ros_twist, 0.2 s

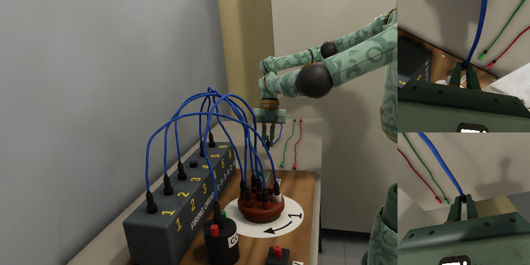R 567 -331 909, 0 -28 -96, 100 2 0, 13. L 517 150 888, 6 36 -93, -97 -21 -14, 13. Base. Camera 309 1166 1266, 40 -87 -29, -92 -37 -14

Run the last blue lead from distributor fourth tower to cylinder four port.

right_twist: {linear: {x: 0.055, y: 0.139, z: 0.126}, angular: {x: 0.70, y: 0.01, z: 0.00}}
right_gripper: {position: 0.000}
left_twist: {linear: {x: -0.048, y: 0.018, z: 0.082}, angular: {x: -0.62, y: -0.24, z: 0.22}}
left_gripper: {position: 0.000}
cmd_vel: {linear: {x: 0.000, y: 0.000}, angular: {z: 0.00}}
